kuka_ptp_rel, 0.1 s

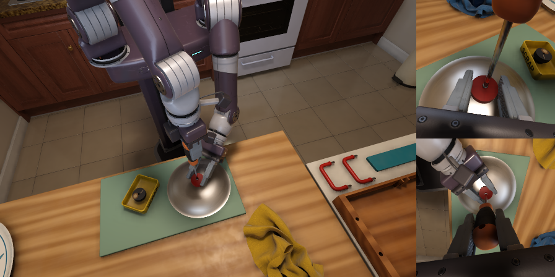R joints -12 24 24 89 0 42 97, 468 -104 234, 0 1 -100, 100 7 0, 32. L joints -23 39 76 49 137 47 12, 469 -107 70, 44 -73 -51, -86 -52 -1, 40. Torso joints 768. Base. Camera 768 -190 693, -54 24 -81, 47 88 -5

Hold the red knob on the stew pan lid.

R: PTP_REL {A1 0.02, A2 0.18, A3 -0.06, A4 -0.24, A5 -0.02, A6 0.08, A7 11.88}
R: GRIP(0.0)
L: GRIP(30.2)
